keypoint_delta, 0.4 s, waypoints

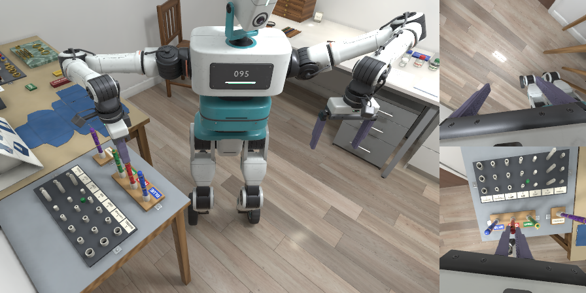R -286 652 589, 1 100 0, -54 1 84, 15. L 388 590 609, 0 100 0, -100 0 -5, 128. Base. Camera 831, 3 71 70, 100 -4 0

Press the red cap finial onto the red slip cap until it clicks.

R500510500492500512508500487 B500500500
